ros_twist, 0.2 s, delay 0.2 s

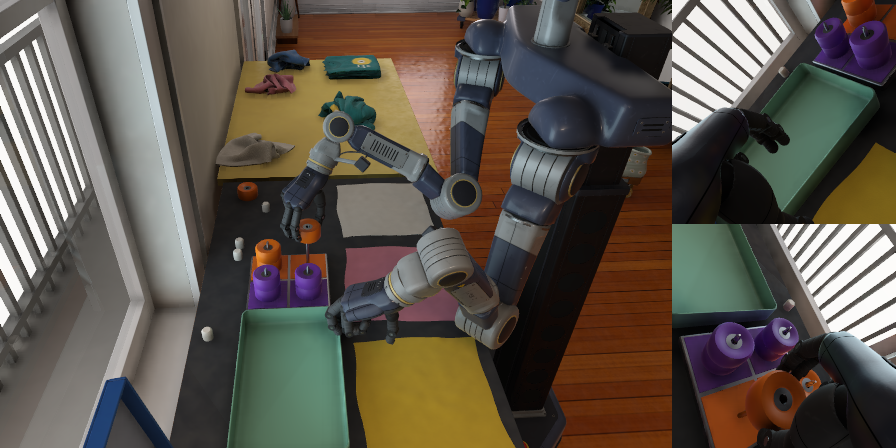R 495 13 131, 0 0 -100, 76 66 0, 50, tips 16 13 124, 24 79 125, 6 78 125, -10 43 56, -22 42 51. L 398 339 153, 0 0 -100, -94 35 0, 75, tips 14 -2 124, 24 -91 126, 6 -92 125, -10 -40 66, -21 -39 60. Base. Camera 484 958 848, -5 -80 -60, -100 6 0

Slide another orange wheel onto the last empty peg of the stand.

right_twist: {linear: {x: -0.002, y: 0.003, z: -0.035}, angular: {x: 0.00, y: 0.00, z: 0.00}}
right_gripper: {position: 0.036}
right_thumb: {thumb_x: 0.000, thumb_y: 0.000, thumb_z: 0.000}
right_index: {index_x: 0.000, index_y: 0.000, index_z: 0.000}
right_middle: {middle_x: 0.000, middle_y: 0.000, middle_z: 0.000}
right_ring: {ring_x: 0.000, ring_y: 0.000, ring_z: 0.000}
right_little: {little_x: 0.000, little_y: 0.000, little_z: 0.000}
left_twist: {linear: {x: 0.000, y: 0.000, z: 0.000}, angular: {x: 0.00, y: 0.00, z: 0.00}}
left_gripper: {position: 0.074}
left_thumb: {thumb_x: 0.000, thumb_y: 0.000, thumb_z: 0.000}
left_index: {index_x: 0.000, index_y: 0.000, index_z: 0.000}
left_middle: {middle_x: 0.000, middle_y: 0.000, middle_z: 0.000}
left_ring: {ring_x: 0.000, ring_y: 0.000, ring_z: 0.000}
left_little: {little_x: 0.000, little_y: 0.000, little_z: 0.000}
cmd_vel: {linear: {x: 0.000, y: 0.000}, angular: {z: 0.00}}
